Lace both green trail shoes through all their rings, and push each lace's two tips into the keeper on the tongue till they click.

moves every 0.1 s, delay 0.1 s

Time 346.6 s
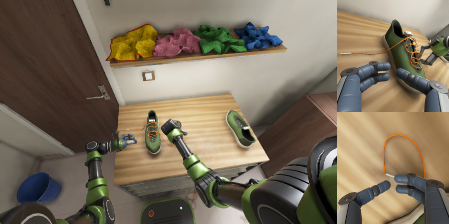C553 R511720363501600500453501412008t500487629i512511630m488512630e541653271 L446702352558550564581458459010t500514630i512487630m488487631e436655249

R500514499500496501500
R500509499
hold
hold
R501501499
hold
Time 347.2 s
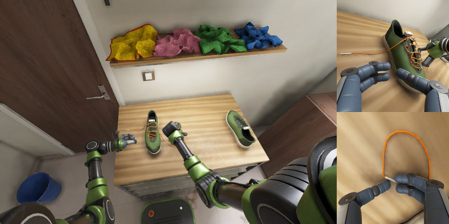C553 R511725363500600500458500409007t500487629i512511630m488512630e542653271 L446702352558550564581458459010t500514630i512487630m488487631e436655249

hold
Rt500504500i500495500m500496500
Rt500504501
Rt500504501i500495500m500495500
Rt500504501i500496500m500495500
Rt500502500i500499500m500498500
Rt500502499i500498499m500498499
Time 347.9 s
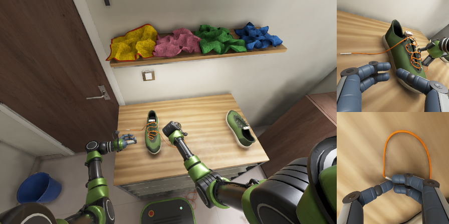C553 R511725363500600500458500409000t500492629i512506631m488507630e542653271 L446702352558550564581458459010t500514630i512487630m488487631e436655249

Rt500505497i500495498m500496498
Rt500508495i500492496m500494497
Rt500508495m500494497
Rt500505497i500494497m500496498
Rt500502499i500496498m500499499
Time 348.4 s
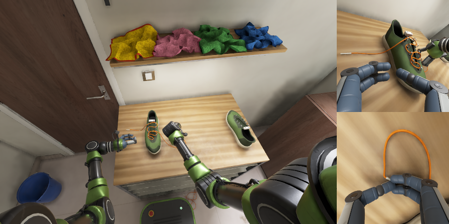C553 R511725363500600500458500409000t500496627i512504630m488503629e542653271 L446702352558550564581458459010t500514630i512487630m488487631e436655249

Rt500501500i500498499m500501500
hold
hold
R500496499
R500491499
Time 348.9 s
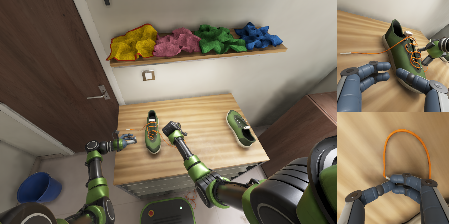C553 R511725363500600500458500409000t500496628i512504630m488505629e542653271 L446702352558550564581458459010t500514630i512487630m488487631e436655249

R500485499
R501482499m500499500
R501484499
R501490499
hold
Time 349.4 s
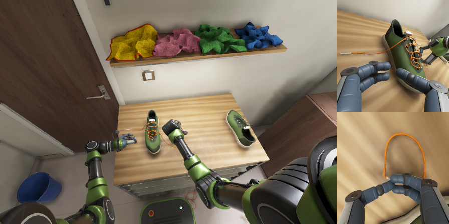C553 R511720363500600500458500409000t500496628i512504630m488505630e542653270 L446702352558550564581458459010t500514630i512487630m488487631e436655249

hold
hold
R500499499
hold
R500492499
R500481499500500499500
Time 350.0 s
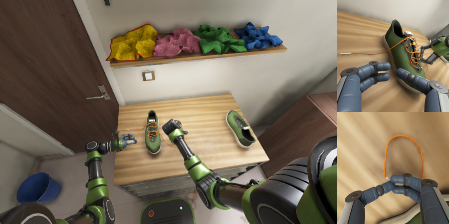C553 R511719362500600500458500409000t500496628i512504630m488505630e542653270 L446702352558550564581458459010t500514630i512487630m488487631e436655249

R502471498500506499500
R505467496499516498500
R507469495499527497500
R509476494499534497500
R510482493500538496500
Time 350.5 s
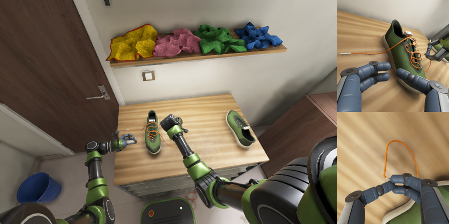C553 R512708362502600499442501419000t500496628i512504630m488505630e542653271 L446702352558550564581458459010t500514630i512487630m488487631e436655249

R511488493501540496500
R511490492503541497500
R511492492504541498500
R511493492507541500500
R511494492509541503500
